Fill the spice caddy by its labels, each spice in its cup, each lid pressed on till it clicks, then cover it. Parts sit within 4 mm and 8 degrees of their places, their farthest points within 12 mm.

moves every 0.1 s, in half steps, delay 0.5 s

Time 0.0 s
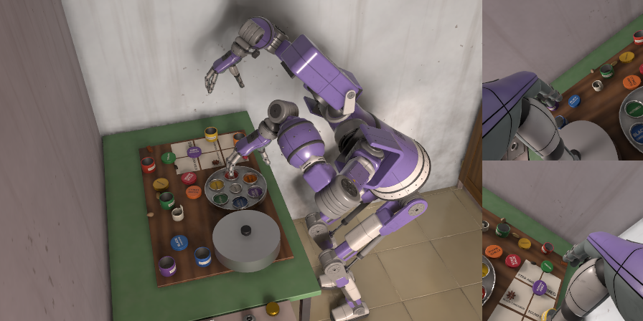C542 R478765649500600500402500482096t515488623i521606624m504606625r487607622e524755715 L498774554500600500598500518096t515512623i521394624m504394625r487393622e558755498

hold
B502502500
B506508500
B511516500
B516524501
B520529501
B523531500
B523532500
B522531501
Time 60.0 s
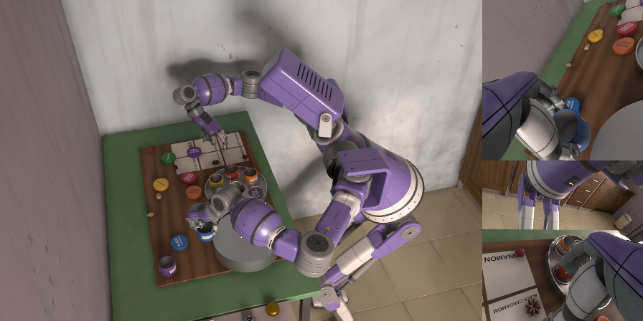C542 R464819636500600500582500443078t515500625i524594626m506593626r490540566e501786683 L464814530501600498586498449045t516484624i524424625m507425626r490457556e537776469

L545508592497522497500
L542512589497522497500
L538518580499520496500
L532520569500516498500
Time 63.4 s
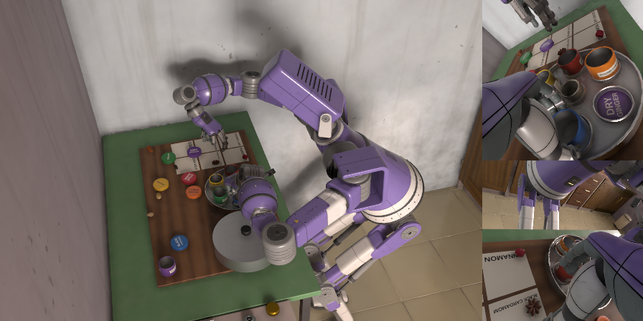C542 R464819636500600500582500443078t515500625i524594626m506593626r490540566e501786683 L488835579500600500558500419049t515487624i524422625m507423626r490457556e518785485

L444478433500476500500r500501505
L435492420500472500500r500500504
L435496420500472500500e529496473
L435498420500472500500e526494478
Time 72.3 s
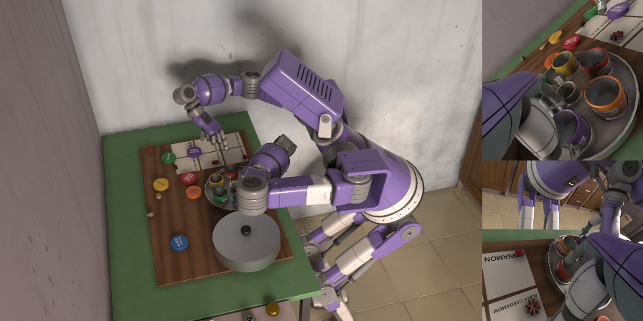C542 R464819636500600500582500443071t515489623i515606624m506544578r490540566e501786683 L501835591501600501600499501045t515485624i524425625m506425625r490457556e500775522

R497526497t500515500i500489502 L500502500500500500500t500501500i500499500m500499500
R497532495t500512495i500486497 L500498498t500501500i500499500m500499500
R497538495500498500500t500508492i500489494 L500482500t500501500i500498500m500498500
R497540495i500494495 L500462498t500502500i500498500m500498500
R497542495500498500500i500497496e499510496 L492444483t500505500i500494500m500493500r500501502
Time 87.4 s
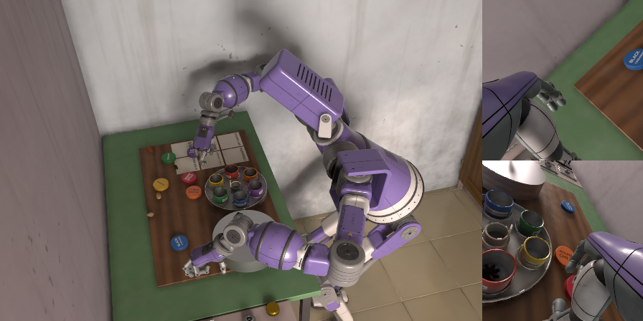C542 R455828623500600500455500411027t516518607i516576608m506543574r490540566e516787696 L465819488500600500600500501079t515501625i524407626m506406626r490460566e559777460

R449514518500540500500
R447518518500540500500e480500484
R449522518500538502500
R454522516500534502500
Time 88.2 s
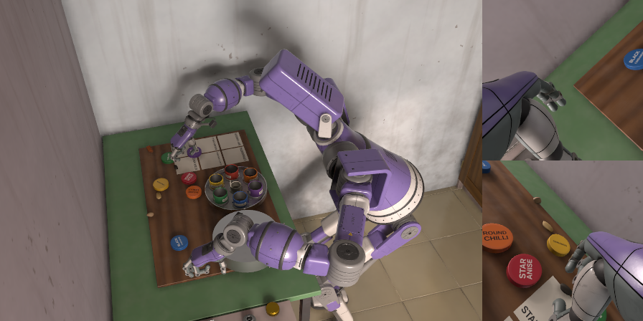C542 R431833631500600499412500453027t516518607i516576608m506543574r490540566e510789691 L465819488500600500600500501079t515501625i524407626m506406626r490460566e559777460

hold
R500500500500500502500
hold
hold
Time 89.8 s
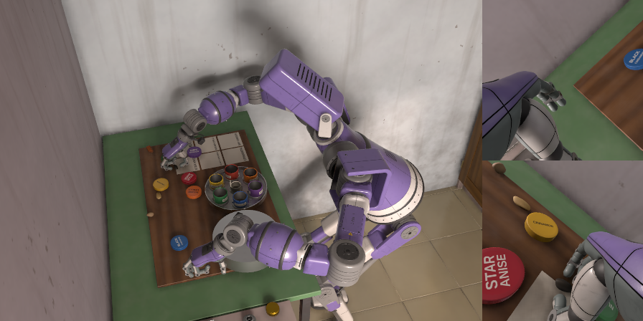C542 R424846631500600500406500466015t517524607i517565608m506543574r490540566e506794686 L465819488500600500600500501079t515501625i524407626m506406626r490460566e559777460

Rt500504500i501495500
hold
Rt500501498i500498498
Rt501503497i501496497m500500497r500500498
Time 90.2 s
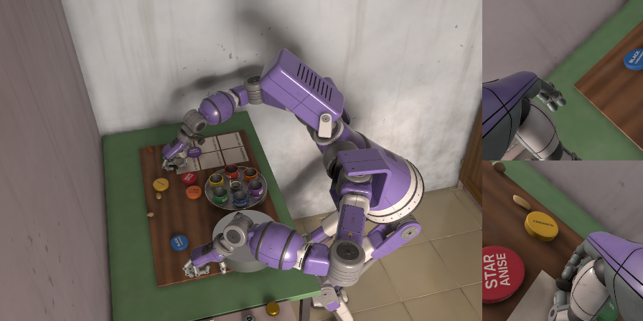C542 R424847631500600500406500466007t517529607i518559608m506543574r490540566e506794686 L465819488500600500600500501079t515501625i524407626m506406626r490460566e559777460

Rt501505497i501494496r500500497
Rm500500497
R500498500t500505498i501493497m500500497r500500497
R500490500t500504498i501494497m500500497r500500497
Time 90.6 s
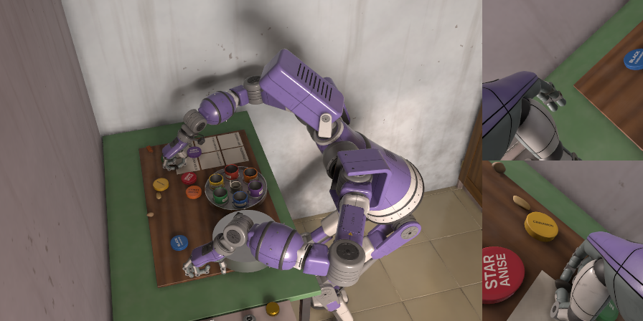C542 R424846631500600500406500467004t517531607i519557609m506543574r490540566e506794686 L465819488500600500600500501079t515501625i524407626m506406626r490460566e559777460

R503478497500498500500t500503498i501494497m500500497
R512462489500494500500i501494497m500500497r500500497
R524450480500488500500m500500497
R543444464500480500500t500502499m500500497r500501497
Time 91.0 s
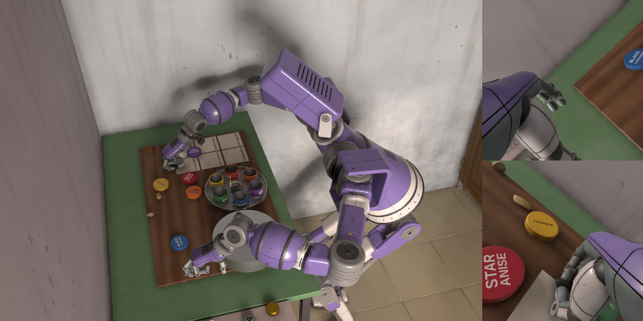C542 R424847631500600500406500466002t518533606i518557608m506543570r490540562e506794686 L465819488500600500600500501079t515501625i524407626m506406626r490460566e559777460

R559444450500472500500m500501498e507476511
R567454442500466500500m500501498r500501499e504478507
R574464438500464498500
R576476438500464498500
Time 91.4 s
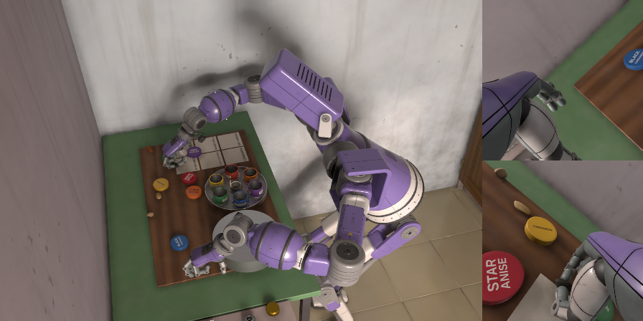C542 R426841630500600500407500464002t518534606i518557608m507544567r490541559e506792687 L465819488500600500600500501079t515501625i524407626m506406626r490460566e559777460

R574482438500464500500i501495497r499501500
R576490436500462498500m500500501
R574494436500464498500
R572498439500464498500
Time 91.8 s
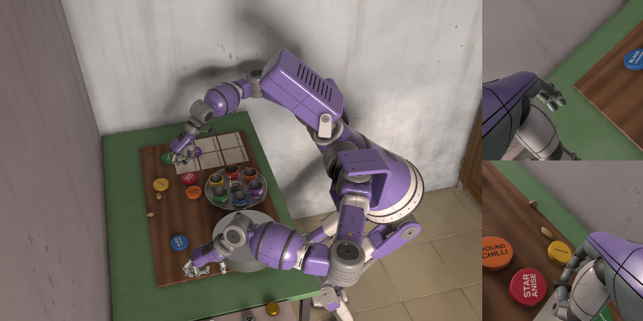C542 R439830619499600500417500445002t518533607i518557608m507544564r490542557e508788689 L465819488500600500600500501079t515501625i524407626m506406626r490460566e559777460

R576500436500464500500
R574502436500464500500e479500478
R572502437500464498500
R574510436500464498500
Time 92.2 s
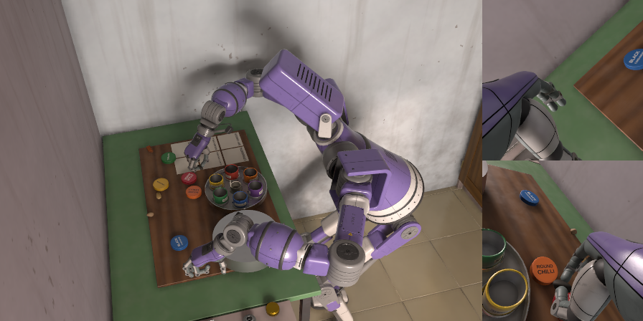C542 R456827604500600500436500423002t518533607i518557608m507545564r489543557e507788688 L465819488500600500600500501079t515501625i524407626m506406626r490460566e559777460

R574522438500464498500
R560528450500470500500
R545532463498478500500
R530528477498486498500
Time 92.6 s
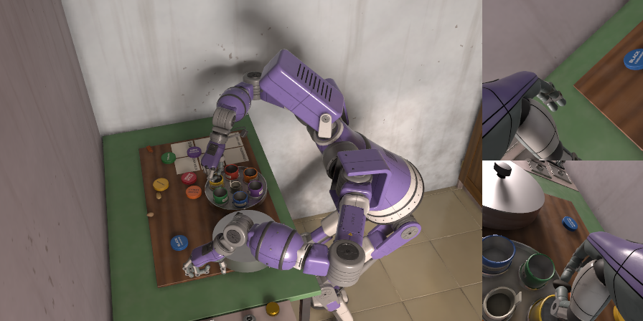C542 R472827591499600500459500409002t518533607i518557608m507545564r489543557e502789684 L465819488500600500600500501079t515501625i524407626m506406626r490460566e559777460

R515520486500492498500
R505510495
hold
hold
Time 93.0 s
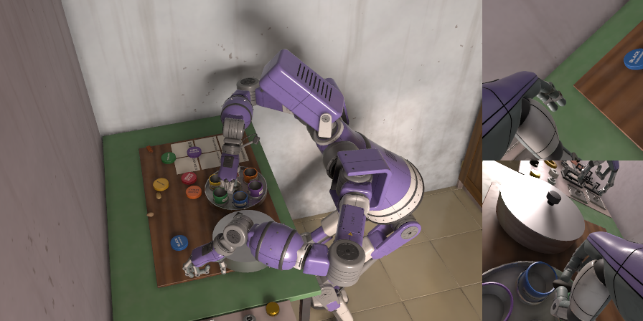C542 R485832580499600500480500402002t518533607i518557608m507545564r489543557e498793677 L465819488500600500600500501079t515501625i524407626m506406626r490460566e559777460

R500498500t499501499i501496498
Ri500499499
R500496500t500499500i500501500
Ri500501500
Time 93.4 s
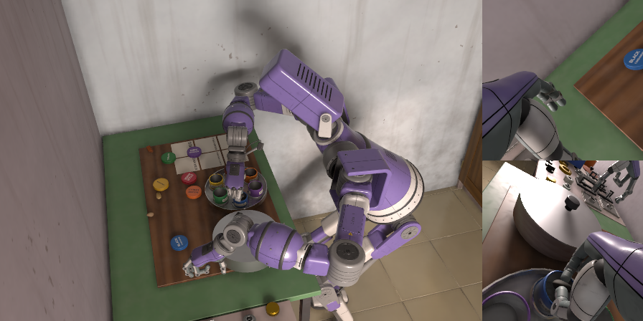C542 R488835578500600500484500401002t518533607i518557608m507545564r489543557e497795676 L465819488500600500600500501079t515501625i524407626m506406626r490460566e559777460

R500496500t501497500i500502500
R500494500t500497500i499503500
R500482500t500494500i499508500m500499503r500499503
R494470501500502500500t499490501i499512499m500499506r500499505
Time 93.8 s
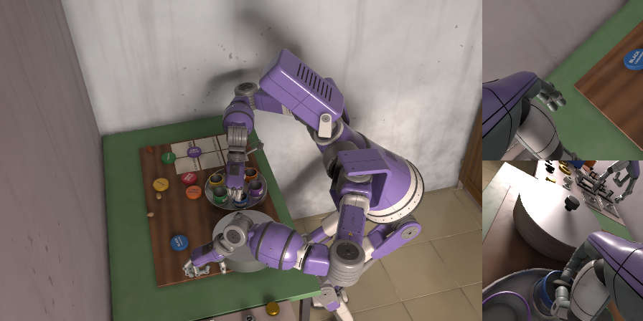C542 R488834578500600500484500401003t518533607i518557608m507545564r489543557e497795676 L465819488500600500600500501079t515501625i524407626m506406626r490460566e559777460

R469470507500512500500t498489501i499514499m500499507r501498506e497476503
R439480513500524500500m500500506r501499505
R418488518500532500500t499497499i499504500r500499504
R412492520500536500500t500500499
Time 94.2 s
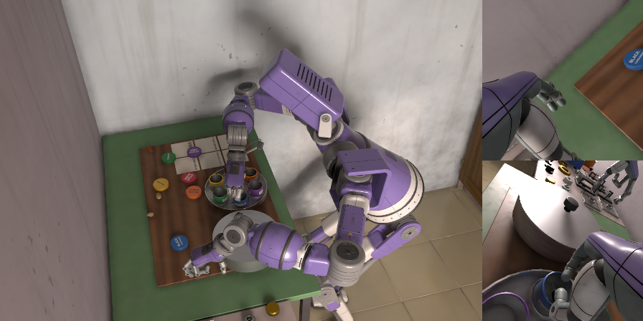C542 R488832578500600500484500401011t518527607i518564608m507544566r489542559e497794676 L465819488500600500600500501079t515501625i524407626m506406626r490460566e559777460

R406496521500538502500m500500501
R408498520500536502500
R408498520500536500500
R408498520500536500500
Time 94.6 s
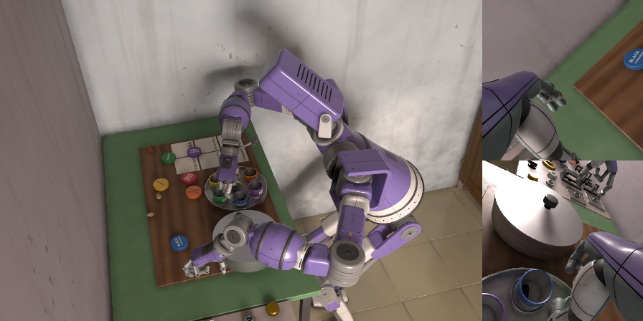C542 R474828581500600500466500406026t516518607i516575607m507543573r490540565e496790676 L465819488500600500600500501079t515501625i524407626m506406626r490460566e559777460

R408500520500536502500e488492482
R410504520500536502500e488492482
R408508520500536502500
R408514520500536502500
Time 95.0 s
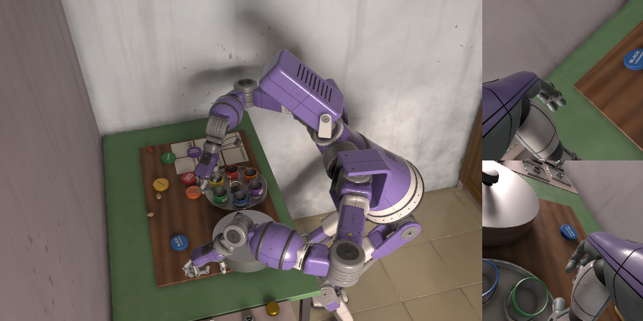C542 R457827585501600500445500417025t516519606i516575608m506543574r490540566e495790675 L465819488500600500600500501079t515501625i524407626m506406626r490460566e559777460

R408520520500538502500
R412526520500536502500
R420534518500532502500
R432536515500526502500
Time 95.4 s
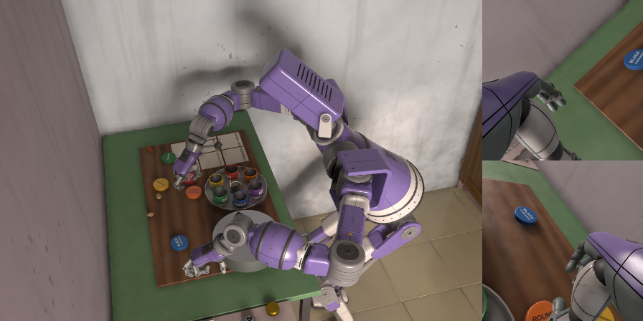C542 R437828589501600500425501434025t516519606i516575608m506543574r490540566e492789670 L465819488500600500600500501079t515501625i524407626m506406626r490460566e559777460

R453532510500520502500
R472524504500512502500
R486514503
Re498494498
